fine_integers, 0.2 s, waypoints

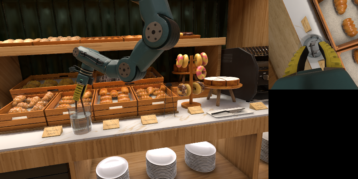R 312 -310 184, 41 -7 -91, -16 -99 0, 36. Base. Camera 130 498 361, -15 -97 -19, -99 16 -6
31216,-30968,18368,30259,-2413,6509,3581,0,0,0

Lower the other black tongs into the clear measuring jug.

30720,-30902,19568,30259,-2412,6507,3493,-18,0,0
